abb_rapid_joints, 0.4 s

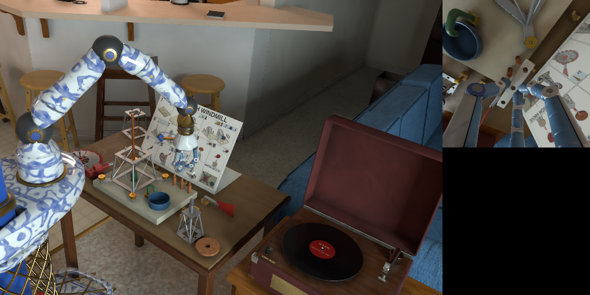R joints 45 38 -3 96 4 46 -41, 393 -362 127, 0 1 -100, 99 -17 0, 12, tips 0 -19 147, 7 8 144, -8 8 144. Torso joints 539. Base. Camera -813 -949 1009, 81 30 -51, 39 -92 8
MoveAbsJ [45.1,38.4,-3.4,96.4,3.6,45.6,-40.7], vmax, fine, tool0;
g_MoveTo 11.7;
Set_thumb [0.0,-19.4,146.6];
Set_index [7.5,8.0,143.8];
Set_middle [-8.0,7.9,143.5];
Set_torso [538.6];
Set_base [0.0,0.0,0.0];

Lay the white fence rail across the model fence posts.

MoveAbsJ [46.2,40.7,-3.7,97.7,4.3,42.0,-40.7], vmax, fine, tool0;
g_MoveTo 0.0;
Set_thumb [0.0,-10.0,142.8];
Set_index [4.6,2.8,141.4];
Set_middle [-5.1,2.9,141.2];
Set_base [0.0,0.1,0.0];
